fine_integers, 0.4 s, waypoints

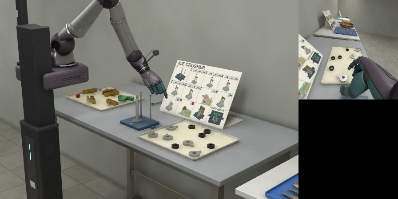R 389 -354 172, 42 -16 -90, -35 -94 0, 38, tips 16 10 124, 15 83 126, 7 44 74, -10 40 66, -21 39 59. Base. Camera -1142 -1862 813, 66 69 -30, 72 -69 0
38870,-35435,17184,29338,-5343,6892,3805,1553,1047,12425,1532,8300,12558,666,4404,7358,-1000,3972,6632,-2126,3906,5935,0,0,0

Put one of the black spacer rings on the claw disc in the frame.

46416,-46423,10732,29279,-5322,6978,3800,1549,1058,12427,1536,8305,12556,667,4406,7369,-1004,3979,6650,-2107,3968,5870,-6,-7,-1
